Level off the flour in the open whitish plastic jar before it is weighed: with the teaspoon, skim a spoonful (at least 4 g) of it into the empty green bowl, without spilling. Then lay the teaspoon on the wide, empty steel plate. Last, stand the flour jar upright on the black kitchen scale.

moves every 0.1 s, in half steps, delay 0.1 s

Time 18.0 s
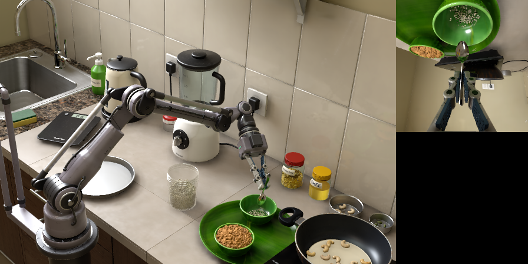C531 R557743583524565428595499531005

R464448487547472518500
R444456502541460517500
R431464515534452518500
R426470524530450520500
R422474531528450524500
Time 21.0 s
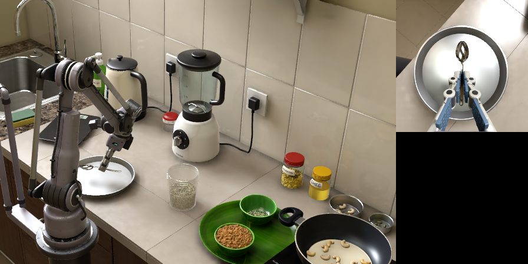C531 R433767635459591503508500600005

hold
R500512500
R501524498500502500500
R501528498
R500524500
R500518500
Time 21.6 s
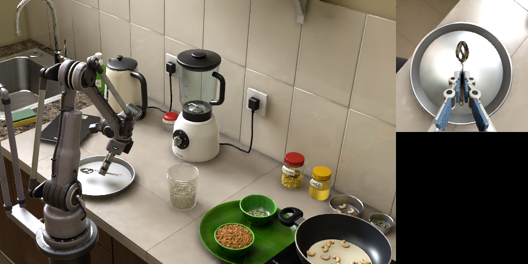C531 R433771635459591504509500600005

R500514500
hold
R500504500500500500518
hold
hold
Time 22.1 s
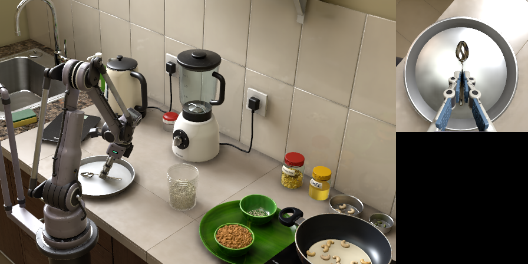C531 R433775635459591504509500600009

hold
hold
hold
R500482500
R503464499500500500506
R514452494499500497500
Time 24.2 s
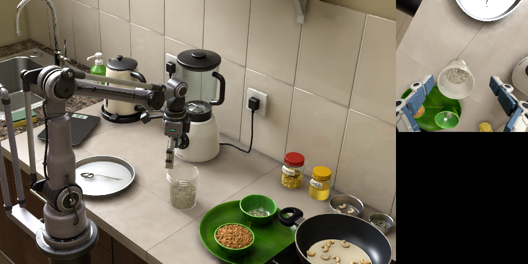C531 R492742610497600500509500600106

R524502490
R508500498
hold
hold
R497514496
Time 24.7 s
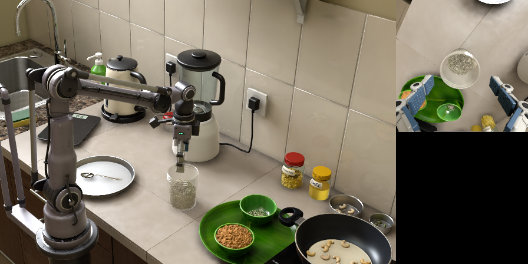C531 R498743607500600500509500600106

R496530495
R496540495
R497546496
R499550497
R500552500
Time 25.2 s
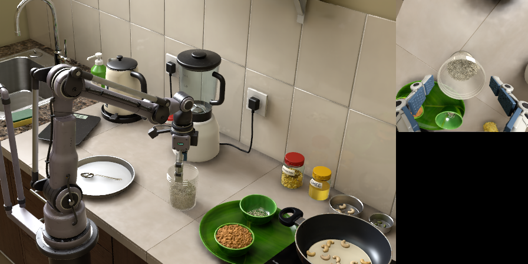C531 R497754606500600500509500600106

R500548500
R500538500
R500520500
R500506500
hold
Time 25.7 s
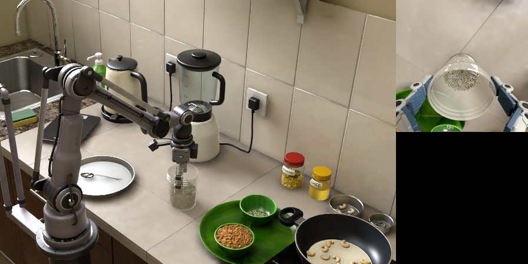C531 R497762606500600500509500600106

R500500500
R500500500500500500478
hold
hold
hold
hold
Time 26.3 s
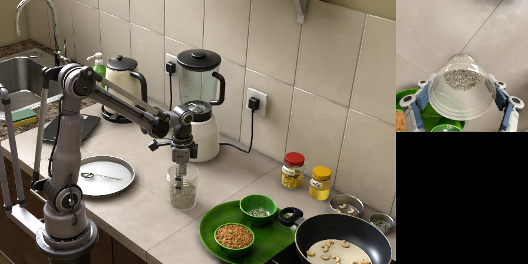C531 R497762606500600500509500600093

hold
hold
R500498500
R496486503
R494470508
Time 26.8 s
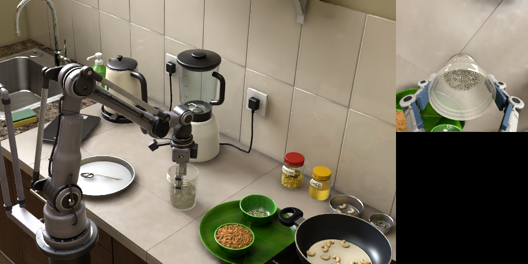C531 R497761606500600500509500600093

R487456511
R480446517
R469452529
R458464541
R441480555
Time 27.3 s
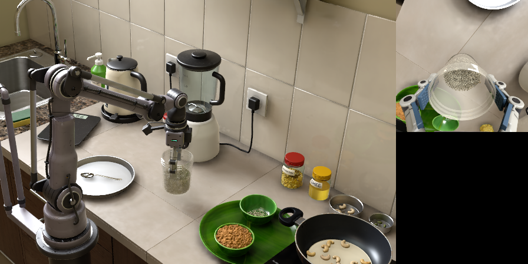C531 R491750612500600500509500600093

R430492564
R422498570
R421500571
R420500573499500502500
R420498573
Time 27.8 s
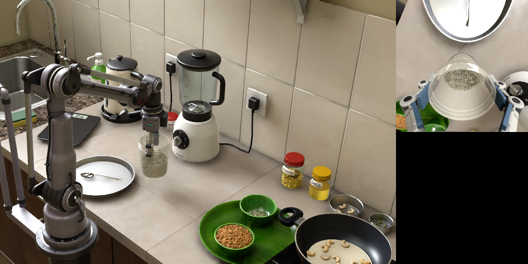C531 R471748630501600500509500600093

R423498572
R419500575
R419500575
R420498573
R423498572
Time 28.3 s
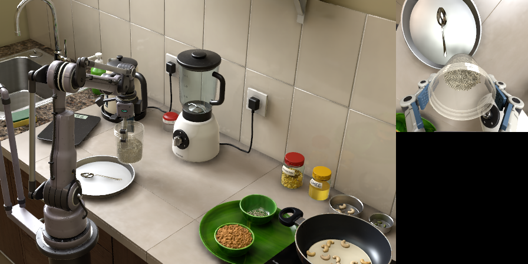C531 R447748653500600499509501600093

R422498574
R420498573
R420498573
R420500573
R420500573
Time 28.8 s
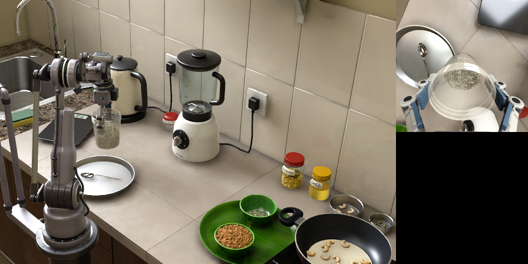C531 R426748673500600499509501600093

R423498572
R423498572
R423500572501500498500
R423500572
R430504564
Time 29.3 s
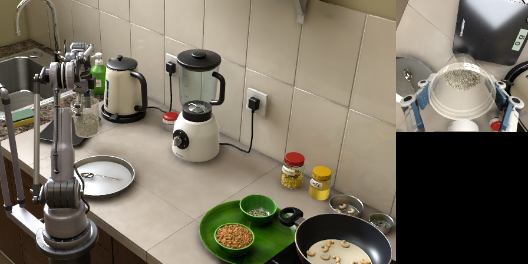C531 R404749693501600499509501600093

R436508557
R442512553
R449514550
R460512537
R473510526
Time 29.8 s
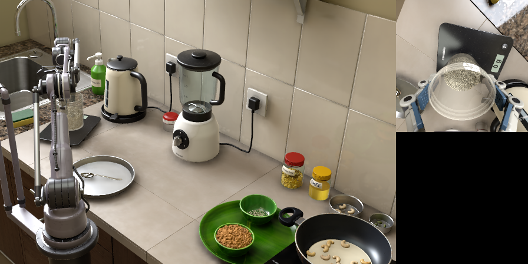C531 R390752706501600499509501600093

R486504513
hold
hold
hold
hold
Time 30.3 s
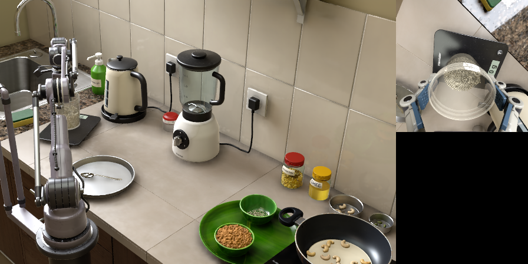C531 R388753708500600500509500600093

hold
hold
hold
R502508501
R502518501
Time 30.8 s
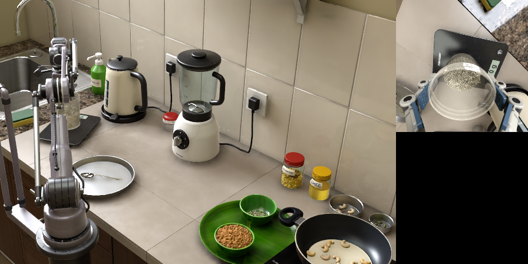C531 R388753708500600500509500600093

R502518501
R502512501
R502510501
R500508500
hold
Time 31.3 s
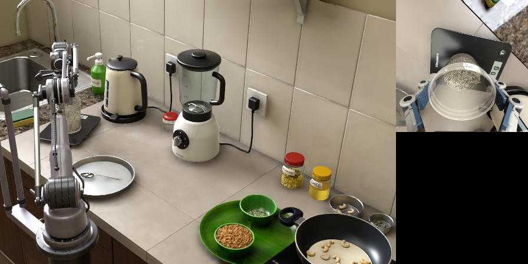C531 R388757709500600500509500600093

hold
R500500500
hold
R500502500500500500513
hold
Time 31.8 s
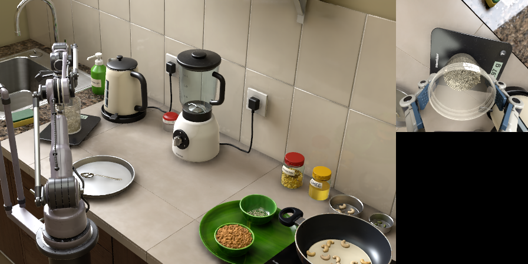C531 R388758709500600500509500600093

hold
hold
R500496500
R500484500
R500470500
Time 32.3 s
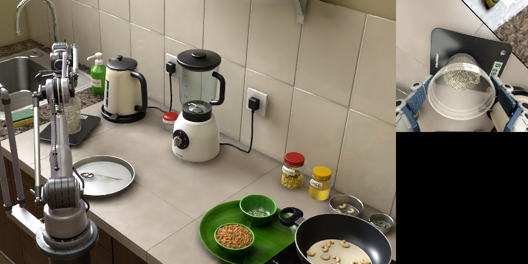C531 R388757709500600500509500600106

R500454500
R501442498
R502438488
R506438476
R509436457
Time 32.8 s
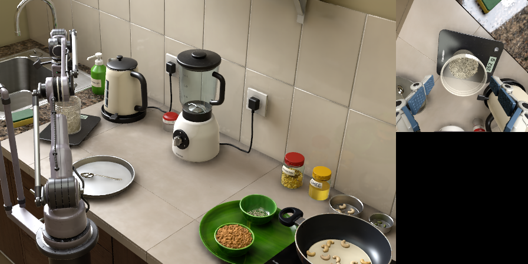C531 R389741706500600500509500600106

R513434441
R514438435
R514446440
R509458453
R505472469
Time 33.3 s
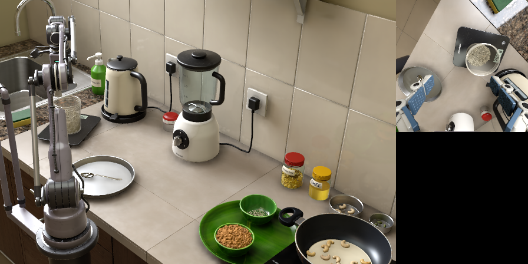C531 R392727692500600500509500600106

R503486486
hold
hold
hold
hold
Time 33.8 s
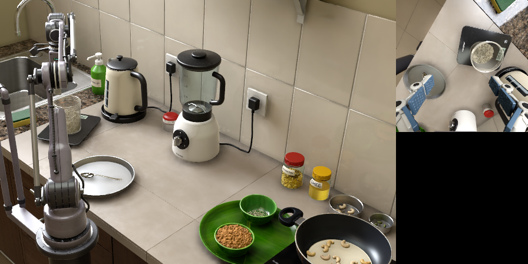C531 R392724689500600500509500600106

hold
hold
hold
hold
hold
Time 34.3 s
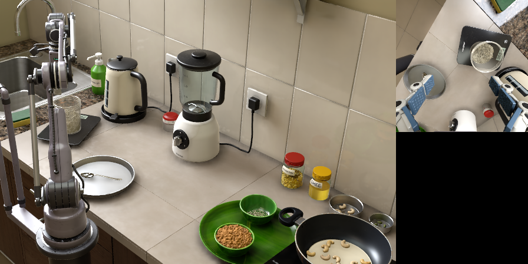C531 R392724689500600500509500600106

done
